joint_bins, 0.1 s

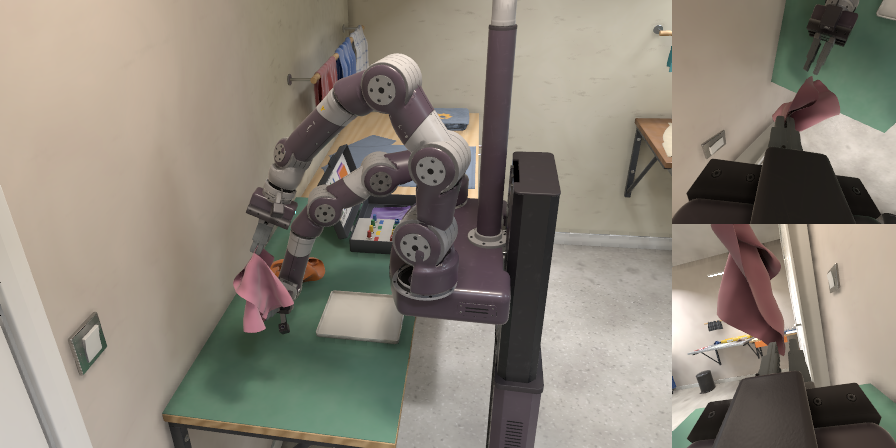R joints -14 99 8 54 -73 -103 20, 461 126 187, -3 95 30, 100 3 -2, 16. L joints -13 -9 31 112 -33 30 -42, 428 164 399, 39 18 -90, -91 -9 -41, 2. Torso joints 898. Base. Camera -45 1204 1040, 24 -85 -47, -97 -24 -6

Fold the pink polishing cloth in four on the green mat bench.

126 127 128 128 129 129 128 44 128 128 128 128 128 128 128 0 128 128 128 128
